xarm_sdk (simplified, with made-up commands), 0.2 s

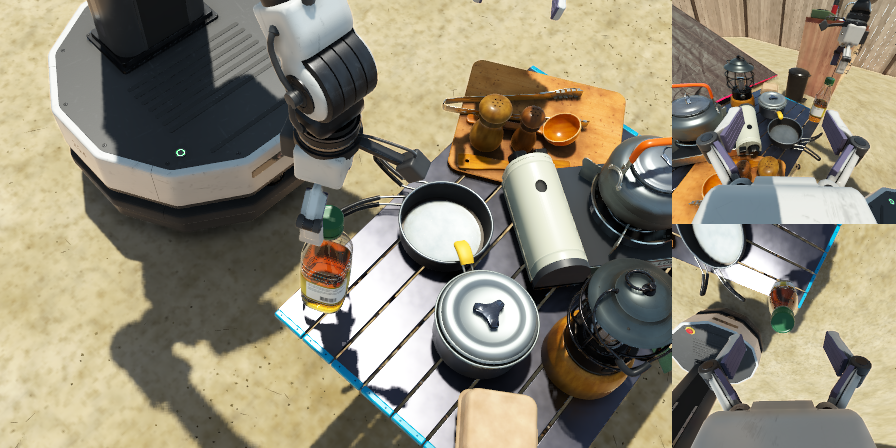R 611 -204 669, 1 1 -100, 48 -88 0, 96. L 570 187 691, 59 -80 -7, -79 -60 10, 96. Camera 923 -522 1395, -34 36 -87, 69 73 4
right.set_servo_cartesian([611.3, -203.7, 668.8, -179.8, -0.9, 28.6])
right.set_gripper_position(850)
left.set_servo_cartesian([569.8, 186.6, 691.2, 126.2, -83.0, 0.6])
left.set_gripper_position(850)

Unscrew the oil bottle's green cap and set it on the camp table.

right.set_servo_cartesian([610.7, -199.3, 667.6, -180.3, 0.0, 28.8])
left.set_servo_cartesian([569.3, 186.1, 691.7, 126.7, -83.2, 0.0])
